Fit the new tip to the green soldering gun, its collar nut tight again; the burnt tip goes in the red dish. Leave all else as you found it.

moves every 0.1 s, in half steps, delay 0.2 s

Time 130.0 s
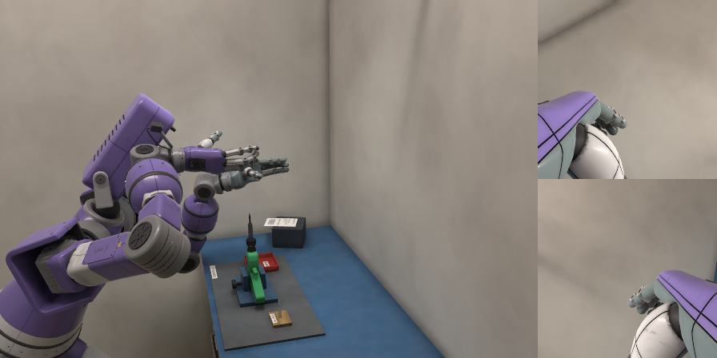C517 R476567557563483576577526442096t515488623i521606624m504606625r487607622e443595471 L497601616575484436437513423096t515512623i521394624m504394625r487393622e419682643

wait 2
Li501500500r500511501
Li502500500m501500500r500542494
Lm502500500r502564467
Li502500500r503553448
Lr503526454
Lr501504475
Lr500500492
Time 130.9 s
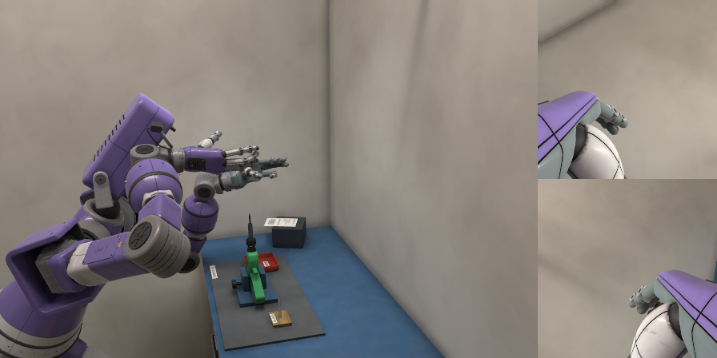C517 R476567557563483576577526442096t515488623i521606624m504606625r487607622e443595471 L497602616575484436437513423096t515512623i523395624m506394625r489456593e419682643

Lr500499496
Lr500500498
Ri501500500r500489501
Ri502500500m501500500r500458494
Rm502500500r502436467
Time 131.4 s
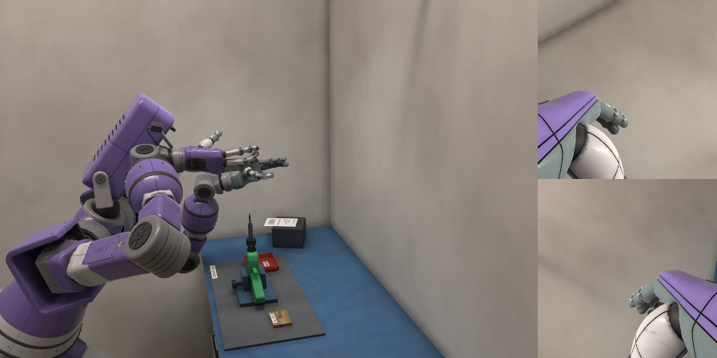C517 R476567557563483576577526442096t515488623i521606624m504606625r487607622e443595471 L497601616575484436437513423096t515512623i524395624m506394625r490460567e419682643

Rm502500500r503447447
Ri501500500r502475456
Rr501495477
Rr500499493
Rr500500495
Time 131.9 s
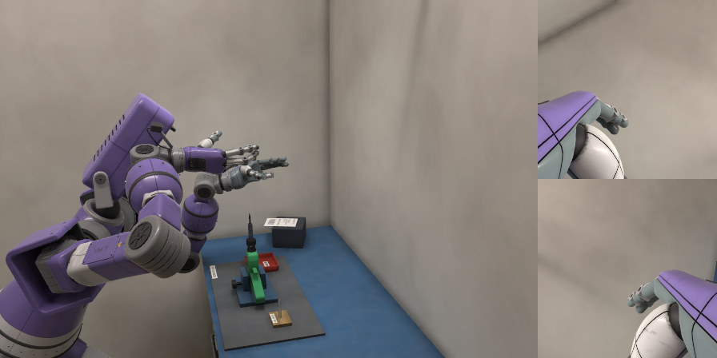C517 R476567557563483576577526442096t515488623i523605624m506606625r490540573e443595471 L497601616575484436437513423096t515512623i524395624m506394625r490460566e419682643

R500496500r500501496 L500496500
R498488501e504496505 L500488500e508494483
R498476501e505488506 L498476501e510486473
R497464499e503478505 L498464501e509476472
R497456499e500470504 L499456498e510466475
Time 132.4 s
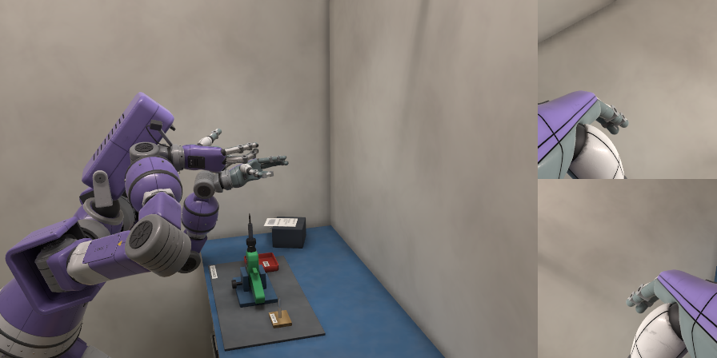C517 R475565557563483576577526442096t515488623i524605624m506606625r490540566e443595471 L497600616575484436437513423096t515512623i524395624m506394625r490460566e420682642

R498446501499500498500e498462505 L499446498499500498500e516456477
R500444500e496458506 L498442501e517454481
R500450500e495460503 L498448501e512456483
R498456501e495462503 L500456500e504458485
R498454501e494462501 L500456500e502458486
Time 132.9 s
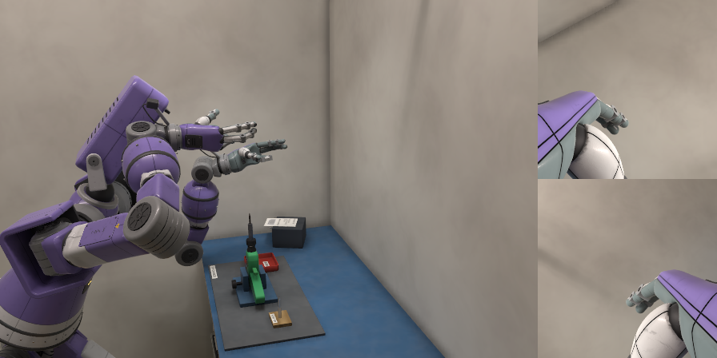C517 R475552557563482576577525442096t515488623i524605624m506606625r490540566e443587473 L496586616575483436437513423096t515512623i524395624m506394625r490460566e424672636

R497452499502500499500e494460501 L498454501e502456486
R497456499e493462499 L498456501e498458486
R497456499e491460500 L500456500e495456485
R498456501e488458499 L500454500e494456483
R498450501499500498500e487454500 L497448499501500497500e496450482
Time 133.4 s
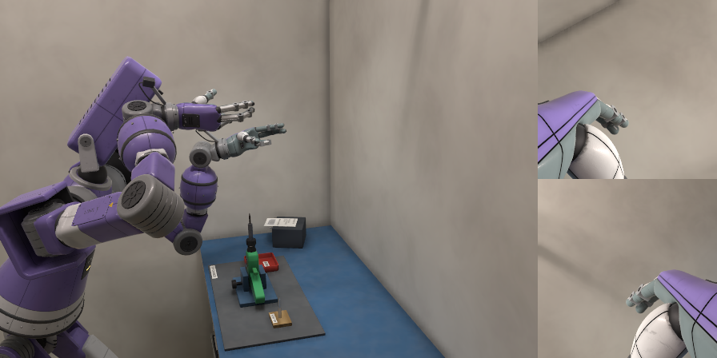C517 R474540557563482576578525442096t515488623i524605624m506606625r490540566e441576473 L496574616575483436437513423096t515512623i524395624m506394625r490460566e425661632

R498452501e486456498 L498452501e494454483
R497458499e485460496 L498458501e491456485
R499460498e486462498 L500460500e490456483
R500460500e484462499 L500458500e489454481
R500460500e479462499 L500460500e484454481
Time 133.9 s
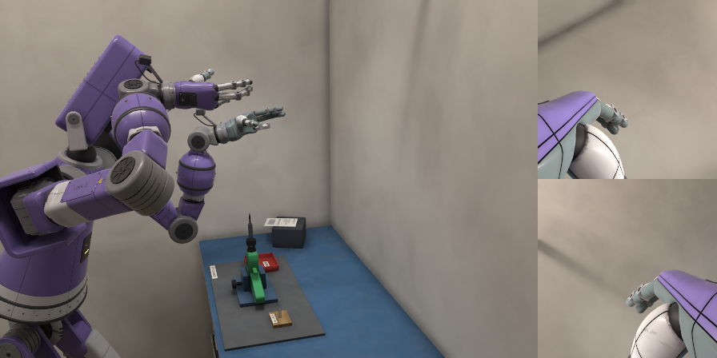C517 R474528557563481576578524442096t515488623i524605624m506606625r490540566e438565473 L496562616574482436437514424096t515512623i524395624m506394625r490460566e423648628

R500462500e477464498 L500462500e481454478
R502466499e475468499 L502466499e479454474
R506474499501500502500e472474498 L504476498499500503500e472458473
R511488499e479488499 L506492499e475472476
R511502499500500504500e492502502 L506502499500500504500e487486482
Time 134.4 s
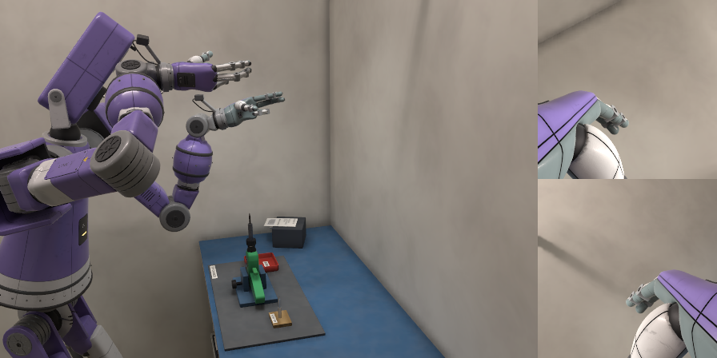C517 R474517557562481576578524442096t515488623i524605624m506606625r490540566e432555472 L496552616574482436437515424096t515512623i524395624m506394625r490460566e419636623

R511510499 L506510499e499500489
hold
hold
hold
L498496501
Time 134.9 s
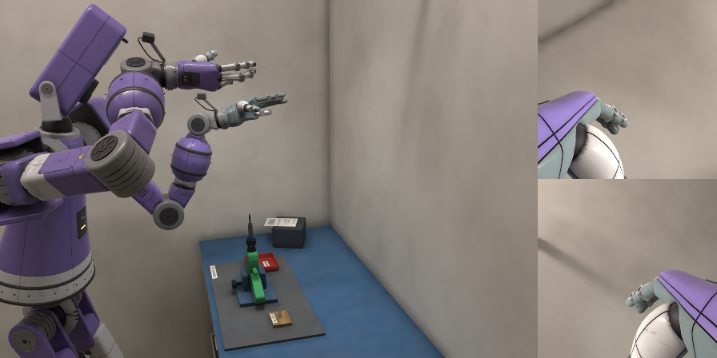C517 R476518557563483576577526442096t515488623i524605624m506606625r490540566e430555472 L497553616575484435437512424096t515512623i524395624m506394625r490460566e416633619

B500499507
B500496522
B501493540
B502491554
B502489564
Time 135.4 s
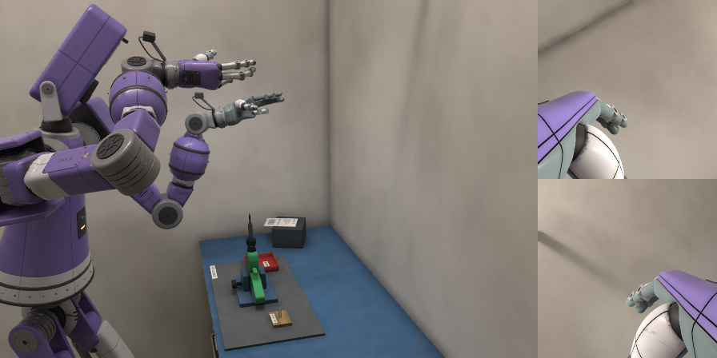C517 R476517561560483578579526445096t515488623i524605624m506606625r490540566e432555473 L494552621577484439440513421096t515512623i524395624m506394625r490460566e414633619

B502489567
B501490564
B501491556
B501493542
B501496525
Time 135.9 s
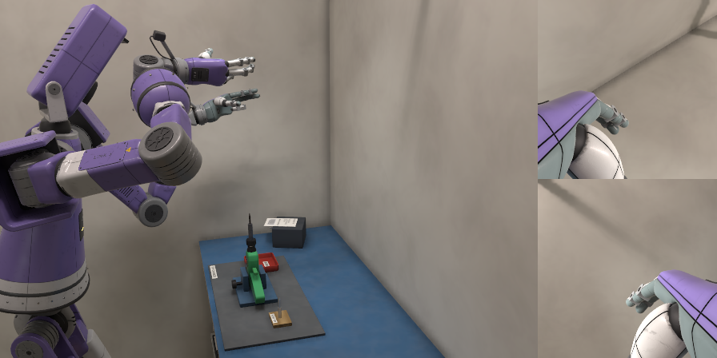C517 R473517581540483590590526465096t515488623i524605624m506606625r490540566e450555486 L478552643589484458459513409096t515512623i524395624m506394625r490460566e400633624

hold
hold
hold
hold
hold
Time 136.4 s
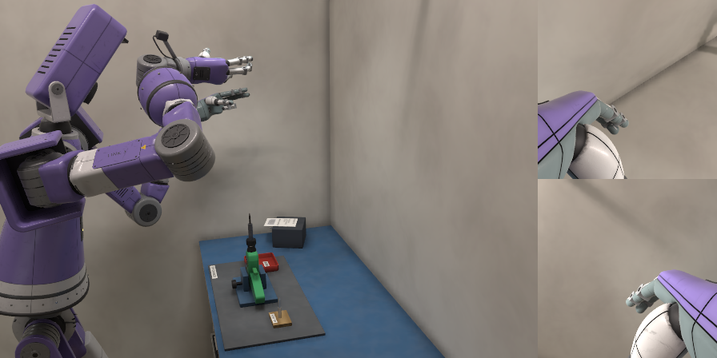C517 R472517587535483592592526470096t515488623i524605624m506606625r490540566e456555491 L472552649592484463465513407096t515512623i524395624m506394625r490460566e395633625

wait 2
L500500500
R499502503
R496508506500496504500
R493518512500490509500e500504496
R489528519498484514500e501506493
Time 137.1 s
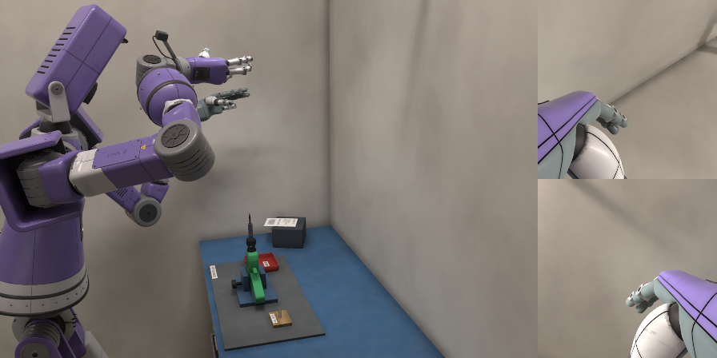C517 R471518587535483592592526470096t515488623i524605624m506606625r490540566e456555491 L472552649592484463465513407096t515512623i524395624m506394625r490460566e395633625

R483536526498478519500e500508491
R476544529499472525500e500512491
R465552534500468533500e499514489
R458558533501464539500e501518488
R447560534504462547500e500518487
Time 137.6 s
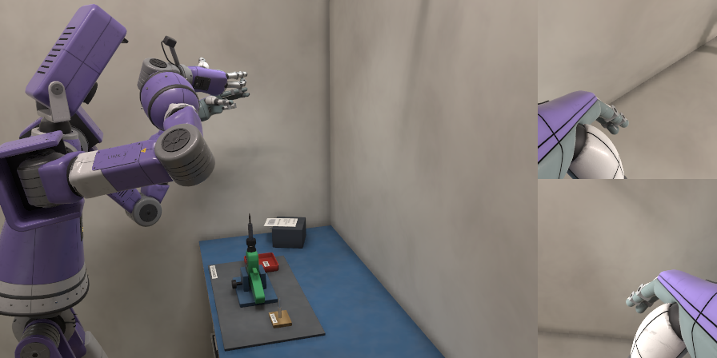C517 R466527593519488597590542487096t515488623i524605624m506606625r490540566e456557490 L472552649592484463465513407096t515512623i524395624m506394625r490460566e395633625

R440560528506460555500e499520485
R427552523509456562500e499520483
R422546517511456570500e498524481
R421534511513458578500e498526481
R422516504516462585500e496524482
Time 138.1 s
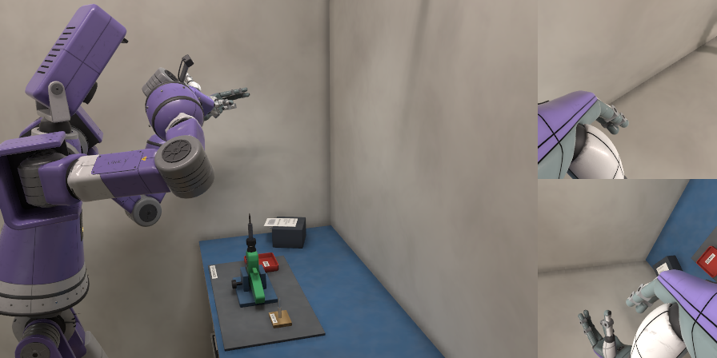C517 R450542601490483598558579520096t515488623i524605624m506606625r490540566e456562487 L473552649592484463465513407096t515512623i524395624m506394625r490460566e395633625

R429504496518466595500e497528479
R442486490519470602500e497528479
R460474486519474606500e494530478
R485464483521480610500e492530479
R511460481520488617500e492532479
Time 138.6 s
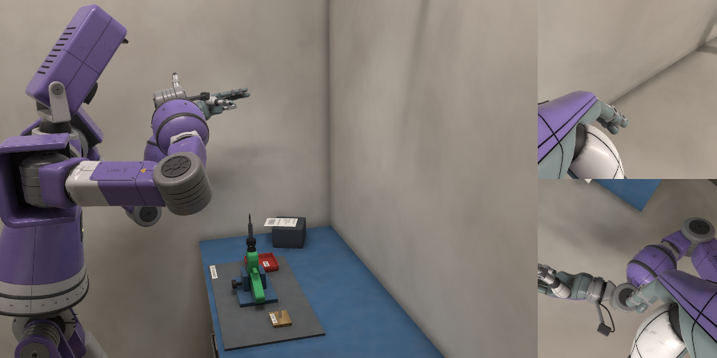C517 R432542601488455588475588541096t515488623i524605624m506606625r490540566e455568482 L472552649592484463465513407096t515512623i524395624m506394625r490460566e395633625

R540466481519494619500e492534479
R562476482516500618500
R584494482514508619500
R598516483512512618500e489532481
R604542482507516614500e489530481
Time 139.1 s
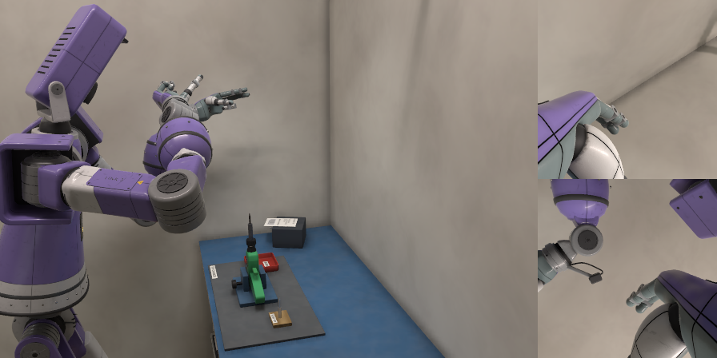C517 R442534596537452579413512548096t515488623i524605624m506606625r490540566e453575476 L472552649592484463465513407096t515512623i524395624m506394625r490460566e395633625

R605566479503522609500e489526481
R599588475499526606500e489522481
R587606474495528602500e487520482
R572618470492528596500e487518482
R553620466488528587500e488514484
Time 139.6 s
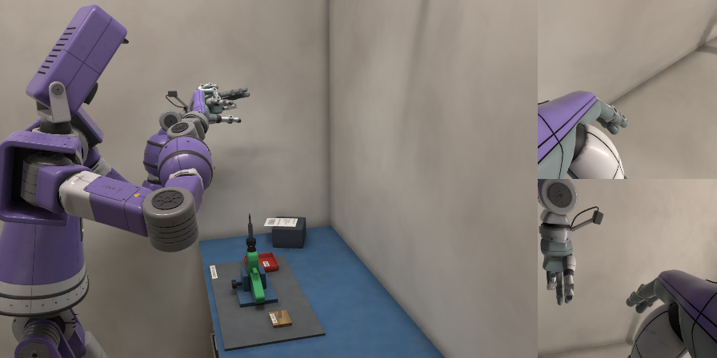C517 R470552589574509566454435560096t515488623i524605624m506606625r490540566e450582471 L472552649592484463465513407096t515512623i524395624m506394625r490460566e395633625

R538626462485528580500
R521618459483526572500
R506608462485524562500
R497598461484522556500
R491582467485518547500
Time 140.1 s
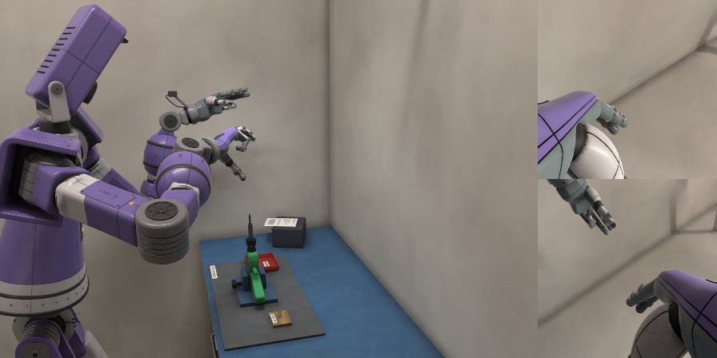C517 R480585579559567545522433570096t515488623i524605624m506606625r490540566e447586467 L472552649592484463465513407096t515512623i524395624m506394625r490460566e395633625

R488566470486514540500
R488552475488512530500
R489538481491508522500
R492524488495506513500
R497510495
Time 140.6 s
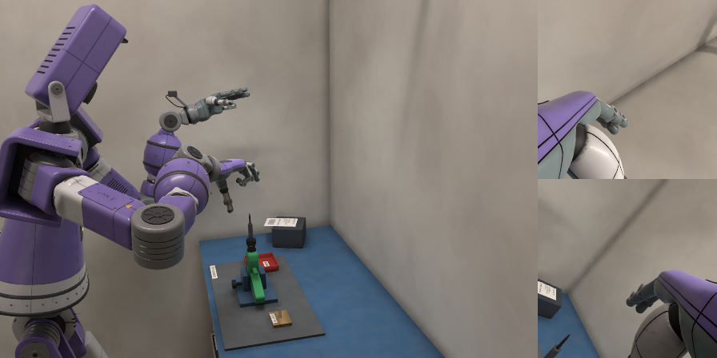C517 R476605570535589529554455571096t515488623i524605624m506606625r490540566e445587464 L472552649592484463465513407096t515512623i524395624m506394625r490460566e395633625

R499502498498500501500
hold
hold
R502500504501504502500t500501500i500497501m500499500 L502504499504502500500t500499500i500503501m500501500e488504512
R501502506502510504500t500506501i500490501m500493500 L504510498508504498500t500494501i500510501m500507500e472506524
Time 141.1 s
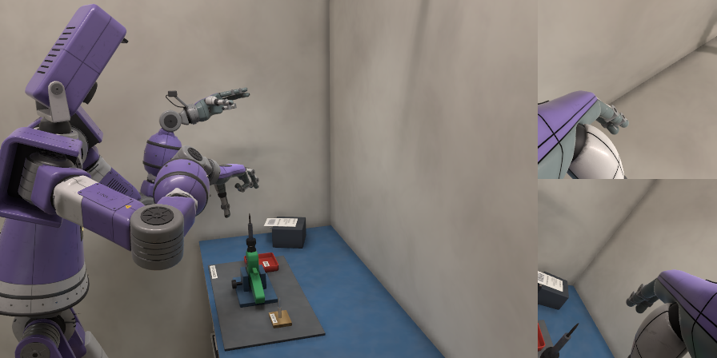C517 R475607569532591527557459571096t515488623i524605624m506606625r490540566e445587464 L472552649592484463465513407096t515512623i524395624m506394625r490460566e395633625

R501506511500516504500t500511501i500485501m500488500 L505520497514508498500t500489501i500515501m500512500e451508541
R503506516499522507500t500514501i500488500m500488500 L507526497522512496500t500486501i500512500m500512500
R505510520499530512500t500513500i500490500m500488500 L511534495529516495500t500487500i500510499m500512500
R504510522499534512500t500512500i500489500m500488500 L514538491531518494500t500488500i500511500m500512500
R504512522499536512500t500513500i500488500m500488500 L514542491532520494500t500487500i500512500m500512500
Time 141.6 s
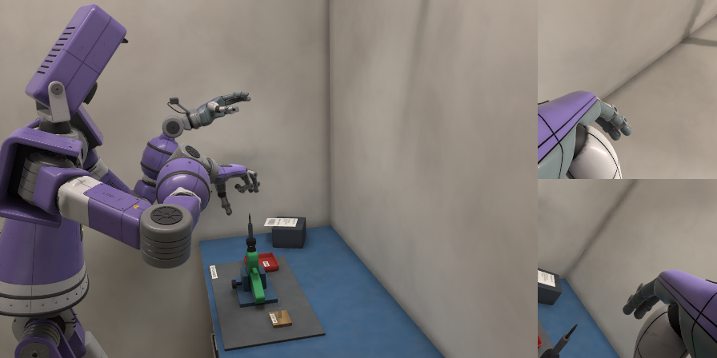C517 R476609572531592523568461562077t515500624i524590625m506594625r490540566e448589469 L474557648589487455459526412077t515500624i524410625m506406625r490460566e386634633

R504512522499536512500t500513500i500489500m500488500 L512540492532520494500t500486500i500513500m500512500
R504510522499536512500t500511500i500495500m500488500 L512538492534520493500t500488500i500512500m500512500
R504510522499536512500t500503500i500495500m500495500 L514536487532520494500t500490500i500512500m500512500e426398615
R505510520498530510500t500502500m500495500 L513532490526516494500t500491500i500511500m500512500e434354622
R503508516499524507500t500499500i500499500m500499500 L512526497521510497500t500491500i500505500m500510500e456338603
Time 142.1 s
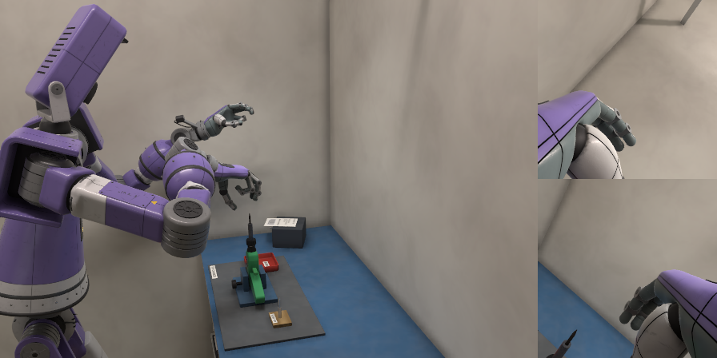C517 R477612577526596514588471536043t515518624i524576626m506576625r490540566e453593487 L477567644578499438448553433040t515481624i524428625m506424625r490460566e368627651

R503506512499520507500t500509499i500496499m500495499r500500499 L506524504519508498500t500495500i500504500m500505500
R496496511499492498500t501520496i499490498m500490497r500500497 L501508511496500500500t500496500m500504500
Rt502528493i499486497m500486496 Lt500499500m500501500
Rt502523493m500490497r500500497 Lt500496499i499503499m500503499r500500498
R498500505t501513496r500500497 L502504504497500499500t500496499r500500497
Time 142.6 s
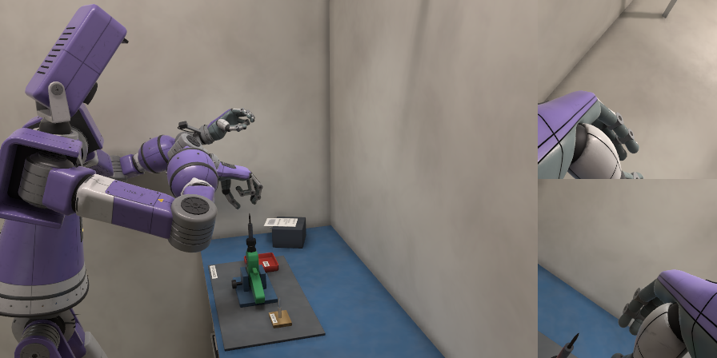C517 R478613578524597511593474527023t516530623i523568624m506568624r490540564e455594497 L479570642575501434446558439021t515472624i524437625m506436625r490460566e361612664

Rt500504499 Lm500502499r500500497
Rt500499500r500500497 L499500498500500500500r500500497
Rt500499500r500501497 L500496487
L502498486r500499498
Rr500501497 L503500488
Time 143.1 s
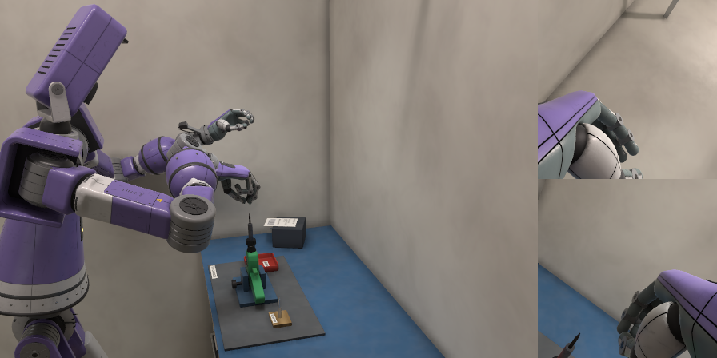C517 R477613579524597511592474528000t517547618i523560623m506560621r490540560e455594495 L478570641575501434446558439014t515468624i523439625m506438624r490460563e362614663

Lr500499499
Rr500501498
Rr500501499
Rr500501499
Rt498477507i501510503m500510504r500499507 Lt500502501i501498501m500498501r500501505
Rt498474507i501513503m500513504
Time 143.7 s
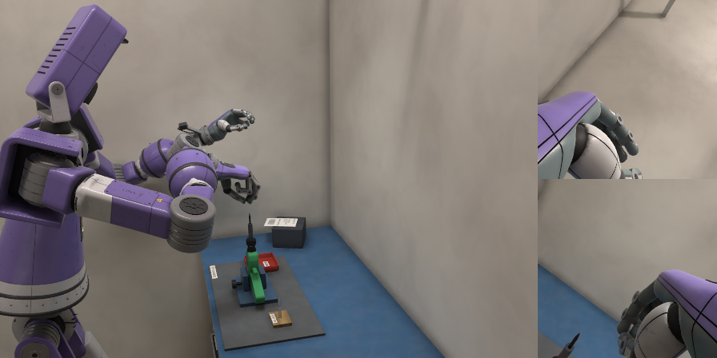C517 R477613579524597511592474528000t517546618i523560622m506560621r490542556e455594495 L479570639575501434446558439014t515468624i523439625m506438624r490459561e364619660

Rr500499506
Rr500499505 Li500499500
hold
hold
hold
